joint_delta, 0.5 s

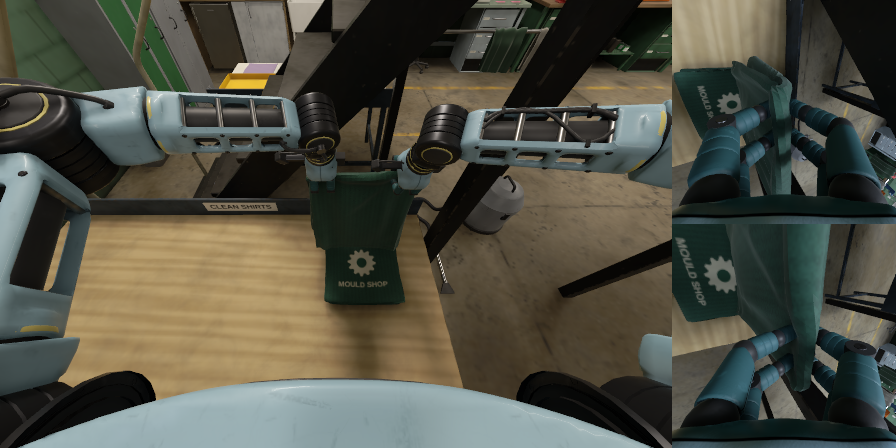R joints 114 45 -117 113 76 -64 71, 534 -163 421, 44 0 -90, 90 1 44, 3, tips 18 7 127, 19 26 130, -19 25 130, -19 7 126. L joints 105 21 -105 96 -103 73 79, 548 30 429, 44 0 -90, 90 0 44, 4, tips 19 8 129, 19 -12 128, -19 -10 128, -19 9 129. Torso joints 931. Base. Head 0 54. Camera 128 -1 821, 58 0 -81, 0 -100 0

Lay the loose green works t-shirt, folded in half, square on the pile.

R479463490401475554464497t501517487i500465484m500466484r500526477 L480453491387462458458496t500480488i500531481m500530480r500468478 T499 B500500500 E499500
